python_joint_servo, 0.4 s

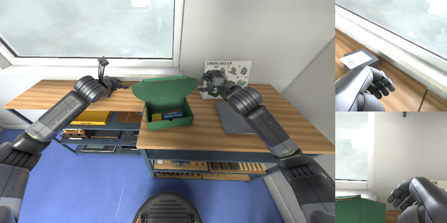R joints 46 41 -31 121 18 -61 76, 584 -164 219, 59 48 -65, 81 -33 49, 46, tips 15 16 124, 21 77 125, 5 77 125, -13 78 122, -27 80 110. L joints 59 48 -44 109 26 -72 114, 627 236 182, 60 -51 -62, -64 -77 0, 45, tips 15 -17 124, 21 -77 125, 4 -77 125, -13 -78 122, -27 -80 109. Torso joints 232. Base. Head 0 42. Camera 125 0 519, 68 0 -74, 0 -100 0
right.servo_j([0.800, 0.713, -0.532, 2.109, 0.309, -1.072, 1.330])
right.gripper.move(0.046)
right.move_thumb(0.015, 0.016, 0.124)
right.move_index(0.021, 0.077, 0.125)
right.move_middle(0.005, 0.077, 0.125)
right.move_ring(-0.013, 0.078, 0.122)
right.move_little(-0.027, 0.080, 0.110)
left.servo_j([1.024, 0.833, -0.767, 1.904, 0.448, -1.258, 1.993])
left.gripper.move(0.045)
left.move_thumb(0.015, -0.017, 0.124)
left.move_index(0.021, -0.077, 0.125)
left.move_middle(0.004, -0.077, 0.125)
left.move_ring(-0.013, -0.078, 0.122)
left.move_little(-0.027, -0.080, 0.109)
torso.move(0.232)
base.move(0.000, 0.000, 0.000)
head.move(0.002, 0.727)

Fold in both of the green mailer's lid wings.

right.servo_j([0.880, 0.731, -0.483, 1.838, 0.618, -1.027, 1.319])
right.move_thumb(0.015, 0.016, 0.125)
right.move_middle(0.004, 0.077, 0.125)
right.move_little(-0.027, 0.079, 0.109)
left.move_index(0.021, -0.078, 0.125)
